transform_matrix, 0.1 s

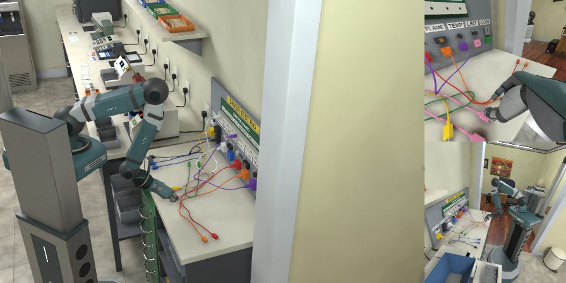R 297 -284 867, 66 -3 -75, -20 -97 -14, 12, tips 15 28 125, 15 66 126, 6 44 74. Base. Camera -946 -1194 2007, 75 44 -50, 50 -86 0
matrix: 0.722 -0.197 0.663 0.297 -0.240 -0.970 -0.026 -0.284 0.649 -0.140 -0.748 0.867; gripper: 0.012; thumb: 0.015 0.028 0.125; index: 0.015 0.066 0.126; middle: 0.006 0.044 0.074
base: 0.000 0.000 0.000

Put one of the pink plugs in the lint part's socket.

matrix: 0.734 -0.146 0.664 0.312 -0.202 -0.979 0.008 -0.273 0.649 -0.140 -0.748 0.853; thumb: 0.016 0.027 0.125; index: 0.015 0.066 0.125; middle: 0.006 0.044 0.073
